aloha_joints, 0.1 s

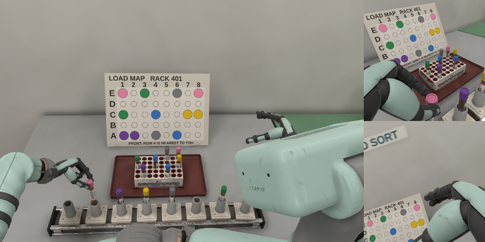R joints 49 15 -29 136 45 -105 136, 411 46 392, 30 88 -37, 95 -26 16, 81, tips 13 -10 103, 18 89 104, 3 90 105. L joints -33 66 39 104 138 -77 18, 301 477 200, 0 -63 -78, -100 0 0, 5, tips 13 -25 105, 13 -49 106, 6 -37 56. Torso joints 326. Camera -219 153 883, 78 10 -62, 17 -98 5
[-0.573, 1.153, 0.679, 1.812, 2.403, -1.341, 0.310, 0.06, 0.013, -0.025, 0.105, 0.013, -0.049, 0.106, 0.006, -0.037, 0.056, 0.859, 0.263, -0.514, 2.379, 0.787, -1.830, 2.365, 1.00, 0.013, -0.010, 0.103, 0.018, 0.089, 0.104, 0.003, 0.090, 0.105, 0.326]

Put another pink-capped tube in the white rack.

[-0.554, 1.217, 0.694, 1.807, 2.429, -1.333, 0.364, 0.00, 0.014, -0.035, 0.102, 0.015, -0.039, 0.103, 0.006, -0.037, 0.055, 0.859, 0.263, -0.514, 2.377, 0.786, -1.828, 2.364, 1.00, 0.013, -0.010, 0.103, 0.018, 0.089, 0.104, 0.003, 0.090, 0.105, 0.326]
